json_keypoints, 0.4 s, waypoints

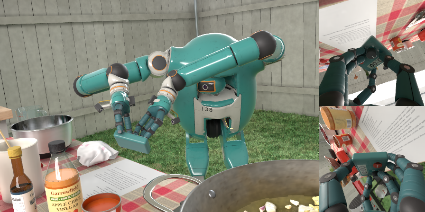R 564 -329 127, 67 11 -74, -74 1 -67, 74, tips 0 -49 145, 12 42 147, -12 42 147. L 558 -271 121, 66 -46 -60, 73 59 34, 32, tips 0 25 145, 12 -24 147, -12 -24 147. Camera 1466 -148 401, -98 -7 -20, -6 99 -9
{"right": {"points": [484.4, -342.9, 215.9, 599.1, -329.6, 158.8, 529.4, -328.9, 96.0], "thumb": [0.0, -48.8, 145.2], "index": [11.5, 42.0, 146.5], "middle": [-11.5, 42.1, 146.6]}, "left": {"points": [478.7, -215.9, 192.9, 576.7, -255.3, 130.1, 538.5, -286.4, 112.0], "thumb": [0.0, 25.3, 145.3], "index": [11.5, -24.3, 146.8], "middle": [-11.5, -24.3, 146.8]}}

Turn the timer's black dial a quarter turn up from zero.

{"right": {"points": [483.9, -343.0, 215.9, 593.3, -329.6, 154.3, 534.9, -328.9, 101.2], "thumb": [0.0, -20.1, 141.2], "index": [11.5, 19.5, 143.4], "middle": [-11.5, 19.6, 143.4]}, "left": {"points": [478.8, -215.6, 193.4, 572.1, -258.8, 128.4, 543.3, -282.3, 114.8], "thumb": [0.0, 18.8, 145.2], "index": [11.5, -15.4, 146.8], "middle": [-11.5, -15.4, 146.8]}}
